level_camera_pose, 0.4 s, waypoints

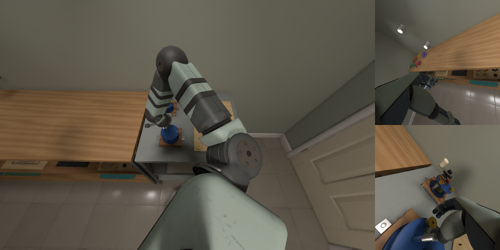R -128 638 448, 0 100 0, 1 0 100, 33, tips 14 18 105, 20 63 105, 5 63 105, -8 34 55. L -532 312 -29, 0 100 0, 81 0 -59, 81, tips 13 10 103, 18 -89 104, 3 -89 105, -11 -90 102. Base. Head -54 55. Camera 734, 0 82 57, 100 0 0
R468660362500600500501500600033t500500500i500500500m500500500r500500500 L367578243500600500581500441081t500500500i500500500m500500500r500500500 B500500500 E500500

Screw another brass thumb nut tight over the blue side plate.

R476650357500600500516500599035t500498500 L367578242
